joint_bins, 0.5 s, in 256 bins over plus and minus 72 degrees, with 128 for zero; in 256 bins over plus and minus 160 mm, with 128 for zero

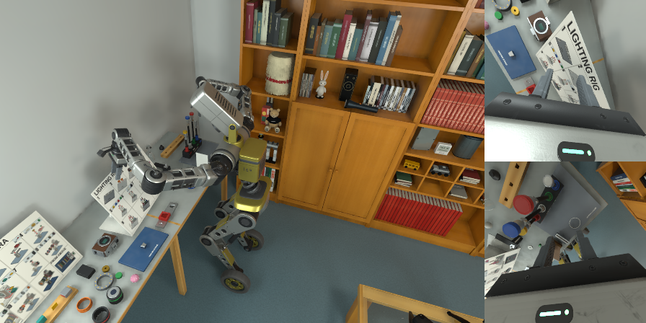R joints 128 70 -100 109 -69 109 82, 360 -331 311, 0 0 -100, -65 -76 -1, 42. L joints 119 53 -100 88 -93 101 -93, 504 355 315, 22 24 -95, 82 -57 4, 46. Torso joints 323. Base. Camera -357 1160 1227, 22 -75 -62, -95 -31 3

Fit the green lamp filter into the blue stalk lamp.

128 128 128 128 128 128 128 98 129 138 130 104 128 133 152 107 128 128 128 128
